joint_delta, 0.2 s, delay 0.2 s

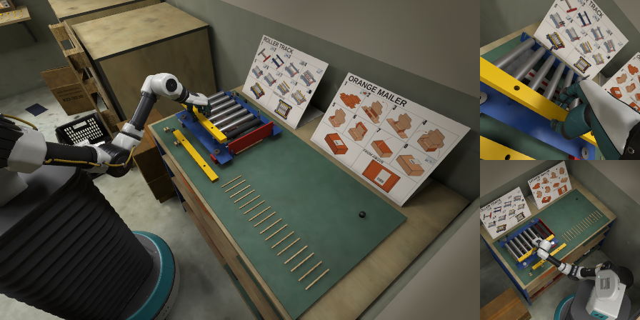R joints 36 -2 88 -18 -87 24, 596 -262 130, 1 1 -100, 89 -46 1, 22, tips 14 28 124, 24 64 125, 6 65 125, -10 43 56, -22 42 51. Torso joints 332. Base. Camera -56 -846 757, 58 37 -73, 47 -88 -6

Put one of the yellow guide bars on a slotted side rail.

R493501496501511503485t503531488i498484495m499486494r500499500l500500500 B500500500
